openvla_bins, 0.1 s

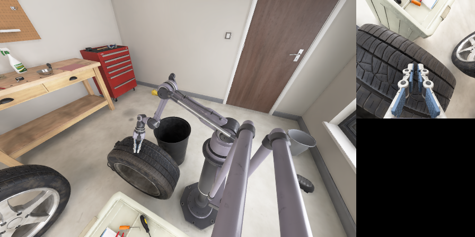R -293 222 840, -22 95 21, -95 -15 -29, 8. Camera 1396, 0 -76 -64

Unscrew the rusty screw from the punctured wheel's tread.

128 129 129 128 128 128 22
